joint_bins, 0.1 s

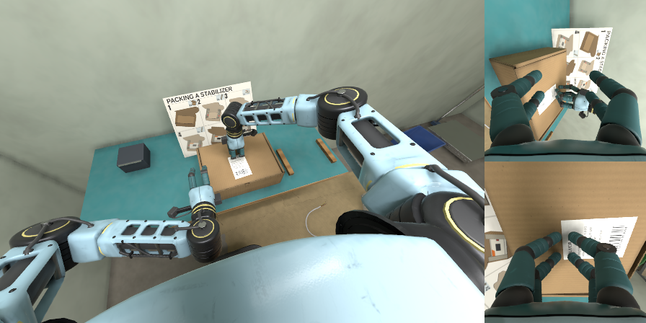R joints 81 24 -107 73 87 -67 -129, 531 -117 131, 1 0 -100, -100 0 -1, 9, tips 19 -13 132, 19 12 132, -19 11 132, -19 -14 133. L joints 51 26 -103 132 -17 -106 -84, 382 38 240, 88 -3 -48, 48 -1 88, 68, tips 19 43 131, 19 -41 131, -19 -42 132, -19 42 131. Torso joints 792. Base. Head -18 57. Camera 120 -14 719, 52 -17 -84, -30 -95 1

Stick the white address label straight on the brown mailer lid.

127 129 127 131 126 129 130 12 128 128 128 128 128 128 128 128 128 128 128 128 131 146 127 136 128 138 129 158 128 128 128 128 128 128 128 128 128 128 128 128 128 128 128 128 128 128
